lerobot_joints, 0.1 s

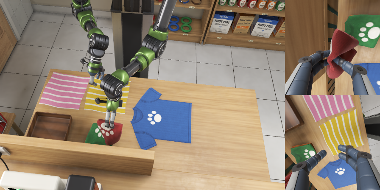R joints -26 -26 132 -28 -78 -135, 335 -154 232, 0 0 -100, -94 34 1, 29, tips 0 -24 146, 12 22 147, -12 22 147. L joints -30 21 84 2 -109 23, 599 -45 242, 58 -7 -81, -80 10 -59, 1, tips 0 8 142, 12 -11 145, -12 -9 144. Torso joints 788. Base. Camera 1162 103 1356, -56 -1 -83, -7 100 4
{"right_j1.pos": -26.5, "right_j2.pos": -25.6, "right_j3.pos": 132.1, "right_j4.pos": -28.3, "right_j5.pos": -78.3, "right_j6.pos": -134.8, "right_grip.pos": 23, "right_thumb_x.pos": 0.0, "right_thumb_y.pos": -24.0, "right_thumb_z.pos": 145.6, "right_index_x.pos": 11.5, "right_index_y.pos": 22.1, "right_index_z.pos": 146.7, "right_middle_x.pos": -11.5, "right_middle_y.pos": 22.5, "right_middle_z.pos": 146.5, "left_j1.pos": -29.7, "left_j2.pos": 21.3, "left_j3.pos": 83.6, "left_j4.pos": 1.5, "left_j5.pos": -108.7, "left_j6.pos": 23.0, "left_grip.pos": 1, "left_thumb_x.pos": 0.0, "left_thumb_y.pos": 8.2, "left_thumb_z.pos": 142.4, "left_index_x.pos": 11.5, "left_index_y.pos": -11.3, "left_index_z.pos": 145.2, "left_middle_x.pos": -11.5, "left_middle_y.pos": -9.0, "left_middle_z.pos": 144.5, "t1.pos": 787.6, "forward.pos": 0.0, "left.pos": 0.0, "turn_left.pos": 0.0}

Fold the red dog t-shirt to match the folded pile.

{"right_j1.pos": -27.0, "right_j2.pos": -25.3, "right_j3.pos": 131.9, "right_j4.pos": -28.7, "right_j5.pos": -78.7, "right_j6.pos": -134.5, "right_grip.pos": 23, "right_thumb_x.pos": 0.0, "right_thumb_y.pos": -23.7, "right_thumb_z.pos": 145.5, "right_index_x.pos": 11.5, "right_index_y.pos": 22.3, "right_index_z.pos": 146.6, "right_middle_x.pos": -11.5, "right_middle_y.pos": 22.5, "right_middle_z.pos": 146.5, "left_j1.pos": -29.5, "left_j2.pos": 21.1, "left_j3.pos": 83.8, "left_j4.pos": 1.7, "left_j5.pos": -108.7, "left_j6.pos": 22.8, "left_grip.pos": 0, "left_thumb_x.pos": 0.0, "left_thumb_y.pos": -0.7, "left_thumb_z.pos": 138.4, "left_index_x.pos": 11.5, "left_index_y.pos": -2.0, "left_index_z.pos": 141.4, "left_middle_x.pos": -11.5, "left_middle_y.pos": -1.9, "left_middle_z.pos": 141.5, "t1.pos": 787.6, "forward.pos": -7.4, "left.pos": -39.8, "turn_left.pos": 0.1}
